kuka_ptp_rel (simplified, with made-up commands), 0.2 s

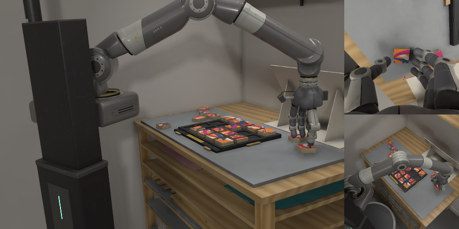R joints 54 57 -3 66 -14 67 -115, 466 -568 71, 2 2 -100, 78 63 3, 55, tips 0 -40 176, 30 38 178, 0 38 178, -30 38 178. Torso joints 827. Base. Camera -777 -997 482, 75 62 -24, 62 -78 -6

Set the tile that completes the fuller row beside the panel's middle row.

PTP_REL {A1 0.07, A2 1.05, A3 0.12, A4 -0.14, A5 0.31, A6 -1.09, A7 0.35}
GRIP(55.8)
